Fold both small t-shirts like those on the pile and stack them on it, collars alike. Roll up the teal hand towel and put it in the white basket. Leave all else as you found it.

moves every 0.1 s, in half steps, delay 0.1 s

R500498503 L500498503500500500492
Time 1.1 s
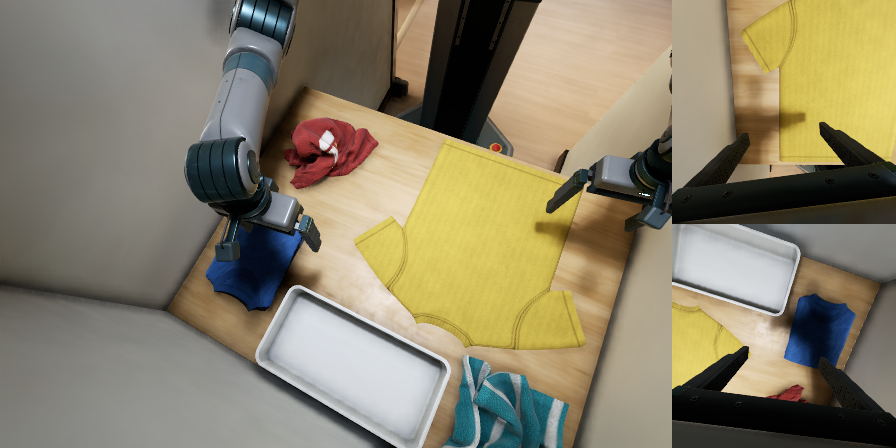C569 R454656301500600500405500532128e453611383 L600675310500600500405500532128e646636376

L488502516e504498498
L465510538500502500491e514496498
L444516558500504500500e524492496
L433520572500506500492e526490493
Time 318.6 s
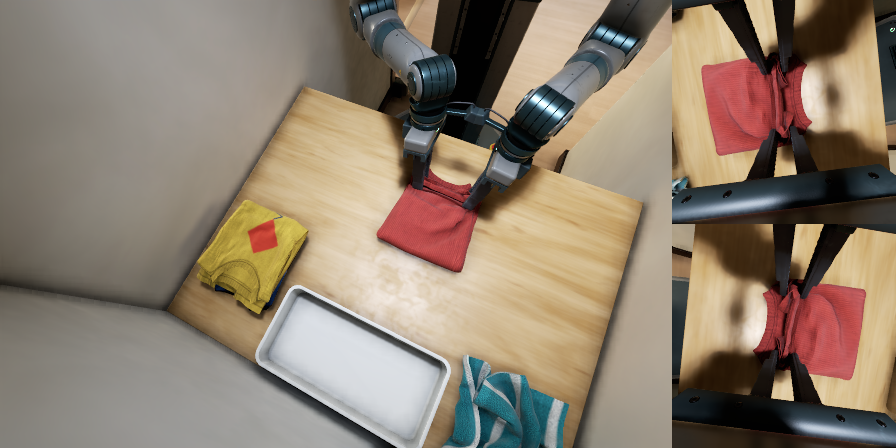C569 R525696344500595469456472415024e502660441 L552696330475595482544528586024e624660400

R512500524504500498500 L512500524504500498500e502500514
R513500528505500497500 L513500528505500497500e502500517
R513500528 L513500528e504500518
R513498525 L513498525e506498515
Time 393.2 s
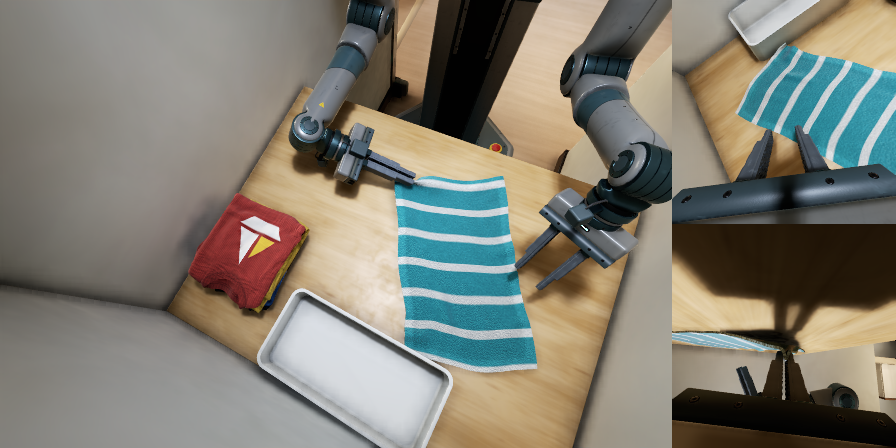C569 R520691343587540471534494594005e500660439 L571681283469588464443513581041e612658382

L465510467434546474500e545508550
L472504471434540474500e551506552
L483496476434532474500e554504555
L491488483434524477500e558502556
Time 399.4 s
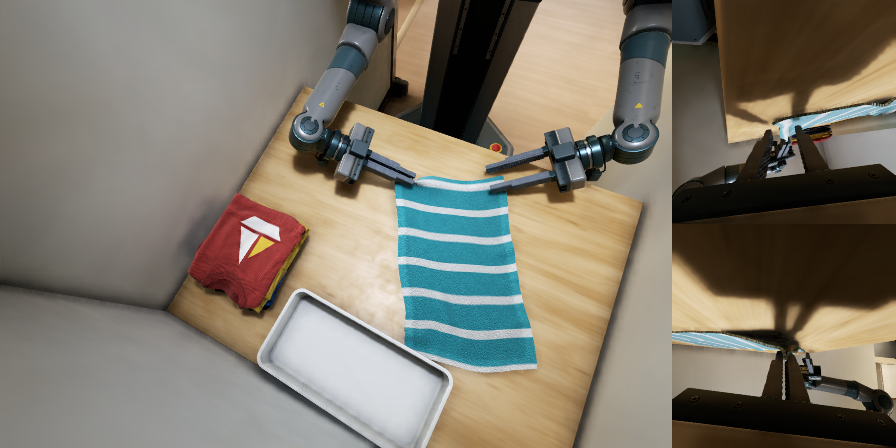C569 R521691343587540471534494594005e500660439 L564696343408540495503495400041e649652427

L497514500
hold
hold
hold
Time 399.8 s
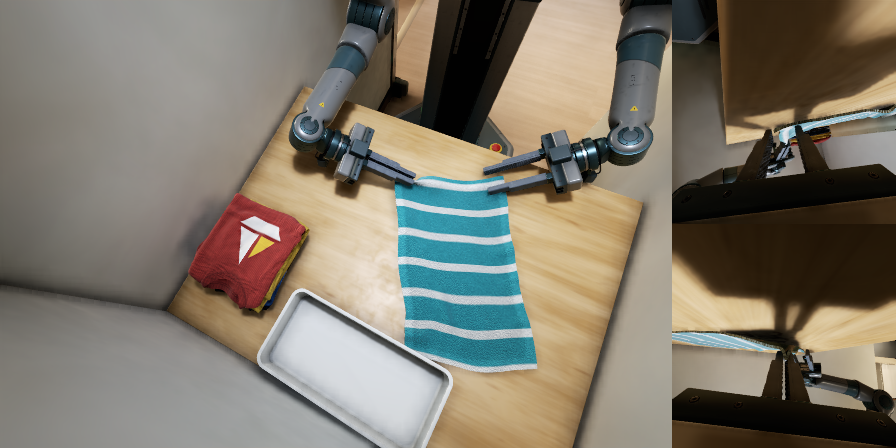C569 R521691343587540471534494594005e500660439 L564698343408539494504495400041e647653427

hold
L499502502500500500494
hold
L500502503
hold
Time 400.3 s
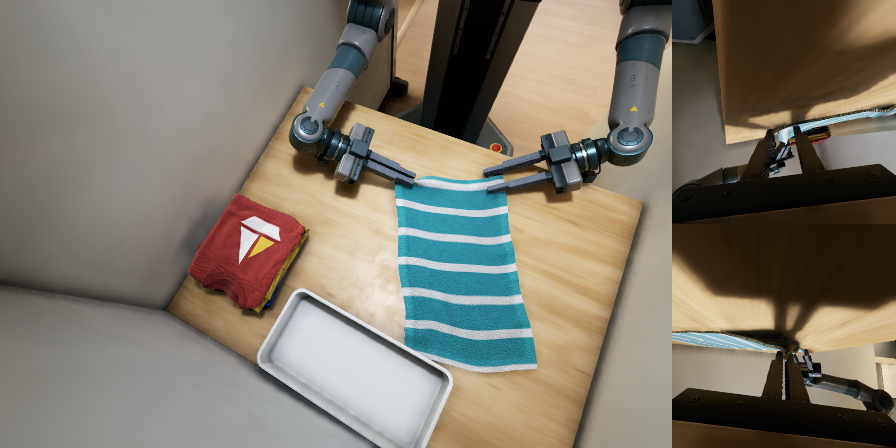C569 R521691343587540471534494594005e500660439 L564698343408538494504495400035e647653427

L500502503500500497494
hold
L500502503501500498495
hold
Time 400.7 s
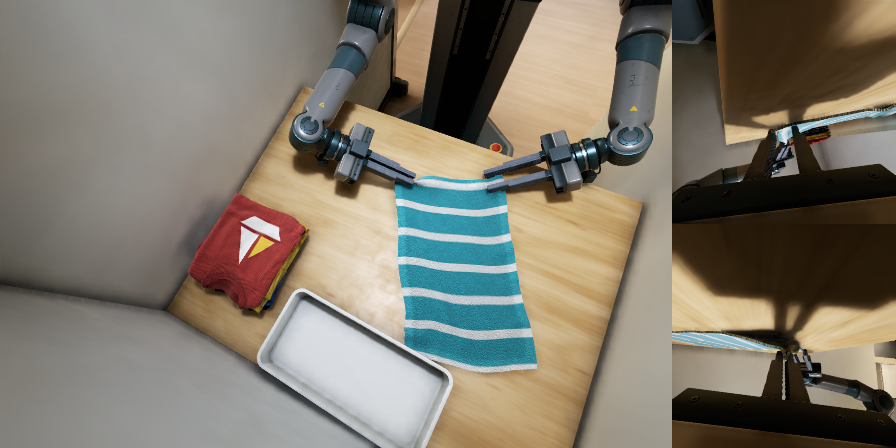C569 R521691343587540471534494594005e500660439 L564698343408539493505494400024e647653427

L502502501501500498495
hold
L502502501501502498495
hold
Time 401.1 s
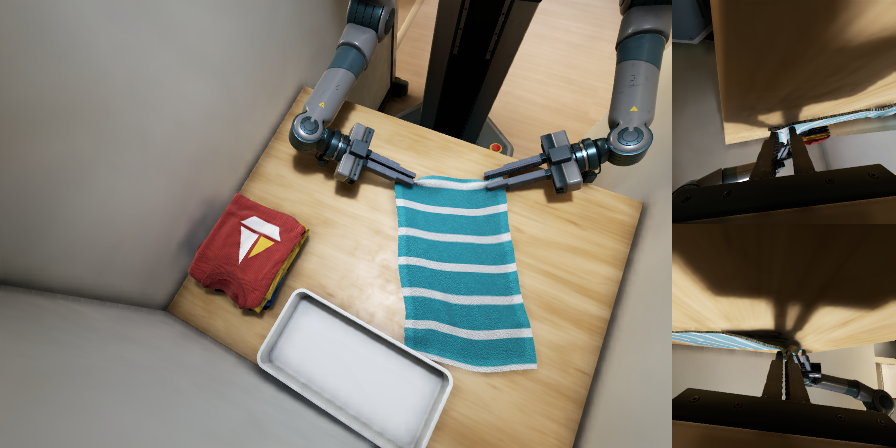C569 R521691343587540471534494594005e500660439 L564698343408539494505495400019e647653427

hold
hold
hold
L500502503498500499495
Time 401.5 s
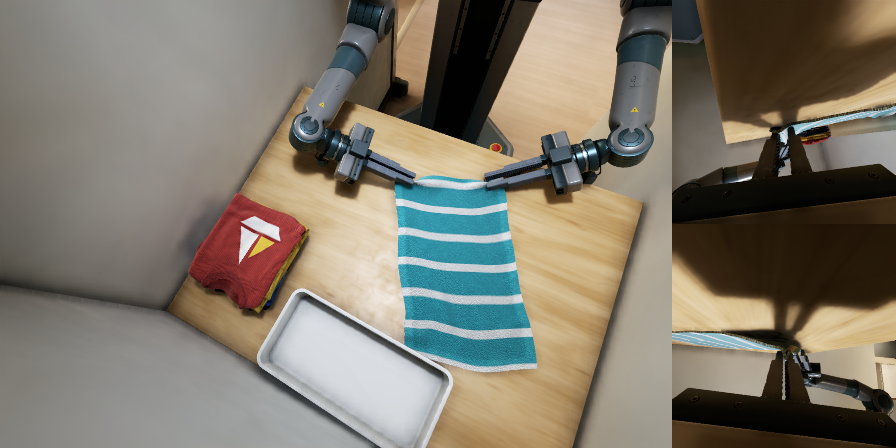C569 R521691343587540471534494594005e500660439 L564698343408538494504495400015e647653426

hold
hold
hold
L500504503501500498497
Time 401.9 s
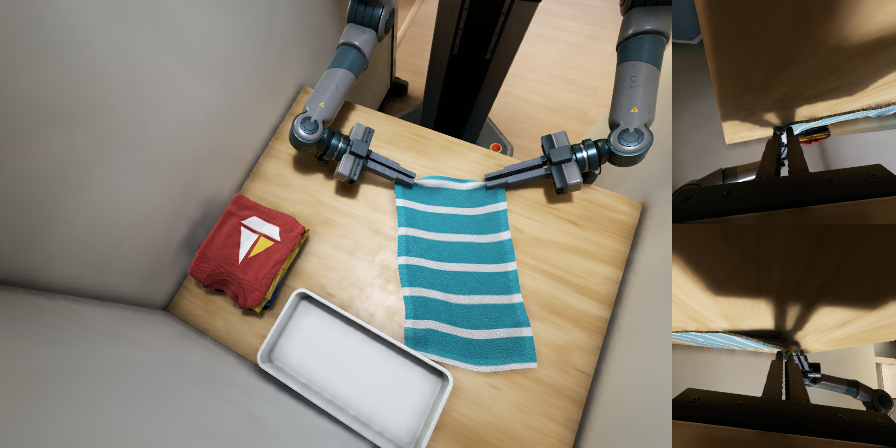C569 R521691343587540471534494594005e500660439 L564698343408538494504494400010e647653426

hold
hold
hold
L502504501
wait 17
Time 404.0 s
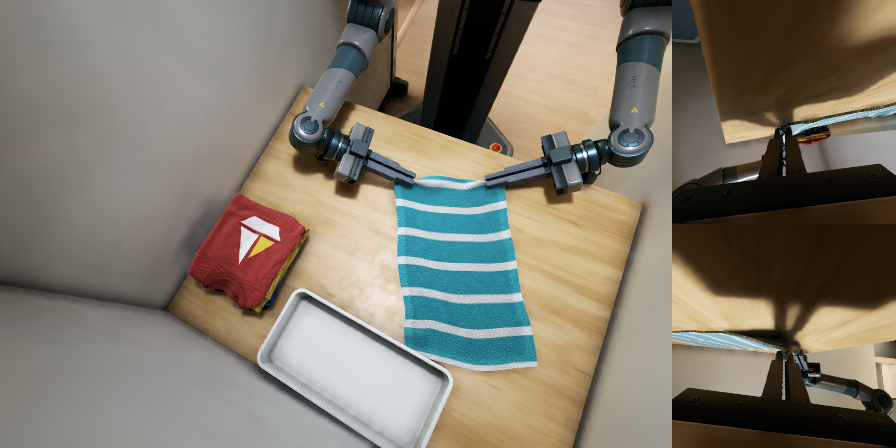C569 R521691343587540471534494594005e500660439 L564698342408538494504495400005e647653426

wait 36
R497494500 L498496499
R494488498e482500506 L497488495501502498500e496504489
R491478493497502500500e468498508 L491474485501506498500e497506475
R486468489496502499500e467498507 L486458476501508498500
R480458484494504498500 L480440464504512498500
